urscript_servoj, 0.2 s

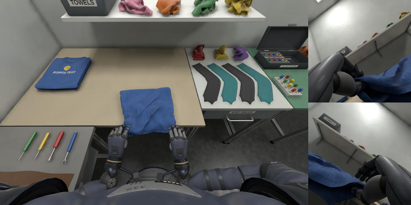R joints 18 37 -99 106 -94 -91 114, 358 -83 22, 92 14 -36, 36 5 93, 22, tips 15 28 124, 21 65 125, 4 65 125, -13 66 122, -27 68 109. L joints -22 37 -47 113 -118 -57 126, 361 133 47, 92 -14 -37, -36 6 -93, 0, tips 15 -37 125, 22 -52 126, 1 -50 126, -12 -47 122, -27 -49 109. Torso joints 696. Base. Head 0 54. Camera 123 0 597, 58 0 -81, 0 -100 0
servoj([0.3092, 0.6475, -1.7340, 1.8444, -1.6372, -1.5856, 1.9849]) # right
rq_move(195) # right
set_thumb([0.015, 0.028, 0.124]) # right
set_index([0.021, 0.065, 0.125]) # right
set_middle([0.004, 0.065, 0.125]) # right
set_ring([-0.013, 0.066, 0.122]) # right
set_little([-0.027, 0.068, 0.109]) # right
servoj([-0.3925, 0.6527, -0.8156, 1.9788, -2.0551, -0.9902, 2.1912]) # left
rq_move(255) # left
set_thumb([0.015, -0.037, 0.125]) # left
set_index([0.022, -0.052, 0.126]) # left
set_middle([0.001, -0.050, 0.126]) # left
set_ring([-0.012, -0.047, 0.122]) # left
set_little([-0.027, -0.049, 0.109]) # left
set_torso([0.696])
set_base([0.000, 0.000, 0.0000])
set_head([-0.0015, 0.9500])

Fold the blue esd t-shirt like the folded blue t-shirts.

servoj([0.3111, 0.6475, -1.7326, 1.8436, -1.6352, -1.5839, 1.9855]) # right
rq_move(211) # right
set_thumb([0.015, 0.031, 0.124]) # right
set_index([0.021, 0.062, 0.125]) # right
set_middle([0.004, 0.061, 0.125]) # right
set_ring([-0.013, 0.061, 0.122]) # right
set_little([-0.027, 0.063, 0.109]) # right
set_thumb([0.020, -0.074, 0.105]) # left
set_index([0.019, -0.029, 0.115]) # left
set_middle([0.005, -0.039, 0.120]) # left
set_ring([-0.012, -0.047, 0.121]) # left
set_little([-0.028, -0.050, 0.109]) # left
set_base([0.000, 0.000, -0.0001])
